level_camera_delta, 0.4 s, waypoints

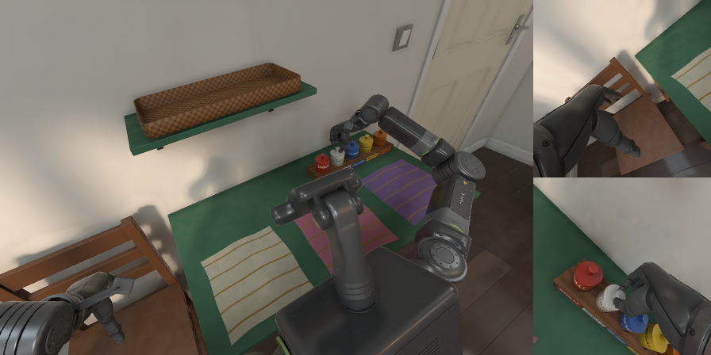R 231 568 789, 0 100 0, -63 0 78, 2, tips 16 35 124, 16 60 125, 7 45 63, -10 43 56, -22 41 51. L -356 493 189, 0 100 0, 48 0 -88, 96, tips 15 12 123, 21 -106 124, 4 -106 125, -13 -107 122, -28 -104 102. Base. Camera 1416, -7 66 75, 100 10 0

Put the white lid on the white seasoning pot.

R500500500500500500505t500496500i500503500m500500500r500499500l500500500 L500500500 B500500500
